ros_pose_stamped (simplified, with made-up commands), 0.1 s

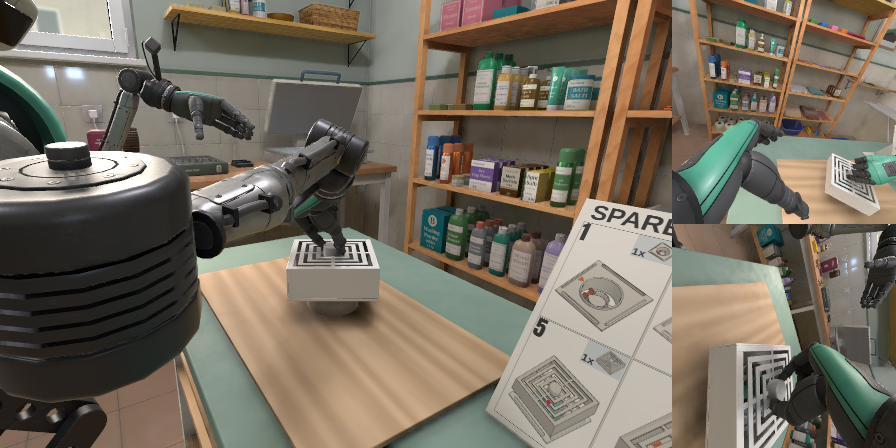R 475 -307 122, 52 -5 -85, 7 100 -1, 16, tips 15 22 124, 17 62 126, 7 45 62, -10 43 56, -22 41 51. L 491 7 299, -2 -78 -63, -99 11 -11, 96, tips 15 12 123, 21 -106 124, 4 -106 125, -13 -107 122, -28 -104 102. Camera 18 -710 338, 73 62 -28, 65 -76 1
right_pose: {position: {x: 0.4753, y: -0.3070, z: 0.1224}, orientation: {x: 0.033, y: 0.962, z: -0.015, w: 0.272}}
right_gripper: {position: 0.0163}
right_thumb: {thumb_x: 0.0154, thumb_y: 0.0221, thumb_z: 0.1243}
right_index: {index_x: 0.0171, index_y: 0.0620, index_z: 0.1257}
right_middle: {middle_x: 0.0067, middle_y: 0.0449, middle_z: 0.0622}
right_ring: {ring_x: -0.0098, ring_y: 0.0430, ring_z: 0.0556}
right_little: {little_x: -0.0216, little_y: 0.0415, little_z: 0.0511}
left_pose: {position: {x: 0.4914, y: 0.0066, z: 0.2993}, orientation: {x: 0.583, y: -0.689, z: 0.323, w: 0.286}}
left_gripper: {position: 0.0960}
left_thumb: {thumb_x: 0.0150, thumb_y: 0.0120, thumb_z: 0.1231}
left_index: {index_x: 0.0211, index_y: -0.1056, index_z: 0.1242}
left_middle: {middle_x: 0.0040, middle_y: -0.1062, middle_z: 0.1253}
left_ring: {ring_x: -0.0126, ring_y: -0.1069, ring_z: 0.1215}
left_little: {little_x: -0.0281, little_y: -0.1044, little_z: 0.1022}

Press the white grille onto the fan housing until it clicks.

right_pose: {position: {x: 0.4752, y: -0.3065, z: 0.1238}, orientation: {x: 0.032, y: 0.961, z: -0.016, w: 0.272}}
right_gripper: {position: 0.0011}
right_thumb: {thumb_x: 0.0153, thumb_y: 0.0401, thumb_z: 0.1202}
right_index: {index_x: 0.0188, index_y: 0.0443, index_z: 0.1195}
right_ring: {ring_x: -0.0100, ring_y: 0.0424, ring_z: 0.0559}
right_little: {little_x: -0.0212, little_y: 0.0415, little_z: 0.0511}
left_pose: {position: {x: 0.4910, y: 0.0071, z: 0.2989}, orientation: {x: 0.583, y: -0.689, z: 0.323, w: 0.286}}
